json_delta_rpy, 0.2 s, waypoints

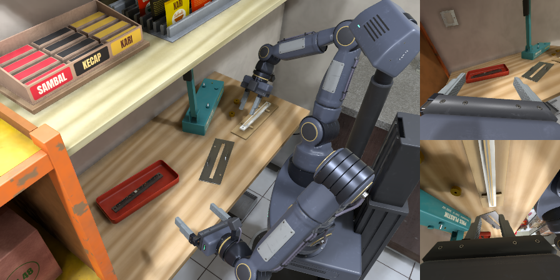R 337 -262 93, 22 54 -82, -93 38 0, 39. L 364 295 153, 81 -58 -13, -59 -76 -27, 110. Base. Camera 176 830 998, 20 -69 -70, -96 -28 0

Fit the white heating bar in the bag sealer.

{"right": {"position": {"x": -20.8, "y": -37.4, "z": -8.4}, "rotation": {"roll": -0.4, "pitch": 0.1, "yaw": -3.7}}, "left": {"position": {"x": 0.5, "y": 0.6, "z": -0.3}}, "base": {"forward": 0.2, "left": 0.1, "turn_left": 0.0}}
